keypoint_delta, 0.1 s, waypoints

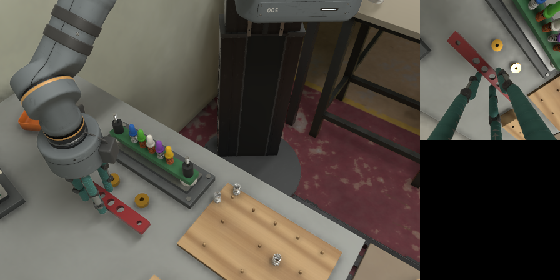R -227 666 404, 1 100 2, 59 -2 81, 41. Base. Camera 737, 0 77 64, 100 0 0

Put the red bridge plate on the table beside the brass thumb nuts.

R497545496501499504491501492 B500500500
